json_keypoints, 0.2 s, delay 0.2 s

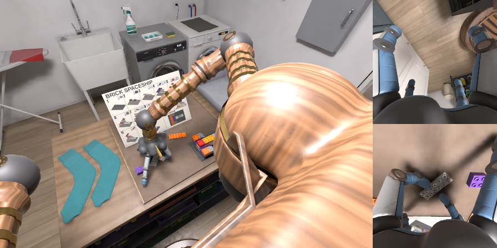R 506 -313 881, 0 0 -100, 89 45 0, 40, tips 0 -30 163, 146 0 157, 0 30 163, -146 0 158. L 554 476 1067, 0 0 -100, 0 -100 0, 195, tips 0 110 179, 110 0 179, 0 -110 179, -110 0 179. Base. Head -50 48. Camera 88 -62 1663, 43 -51 -75, -76 -65 0
{"right": {"points": [506.1, -313.3, 1000.6, 479.0, -326.9, 880.7, 532.5, -299.6, 880.5], "thumb": [0.0, -30.0, 162.6], "index": [145.9, 0.1, 157.4], "middle": [-0.3, 29.7, 162.6], "ring": [-145.6, 0.0, 157.7]}, "left": {"points": [554.7, 475.4, 1187.0, 554.4, 367.9, 1066.8, 554.5, 583.3, 1067.1], "thumb": [0.0, 109.7, 178.8], "index": [109.8, 0.0, 178.8], "middle": [0.0, -109.8, 178.8], "ring": [-109.8, 0.0, 178.8]}, "base": [0.0, 0.0, 0.000], "head": [-0.866, 0.844]}

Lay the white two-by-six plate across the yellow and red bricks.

{"right": {"points": [504.9, -313.3, 992.5, 478.0, -327.1, 872.6, 531.6, -299.7, 872.5], "thumb": [0.0, -29.5, 162.6], "index": [145.9, 0.1, 157.9], "middle": [-0.2, 29.9, 162.6], "ring": [-145.4, 0.0, 157.9]}, "left": {"points": [554.5, 475.6, 1187.0, 554.4, 367.9, 1066.9, 554.5, 583.3, 1067.0]}}
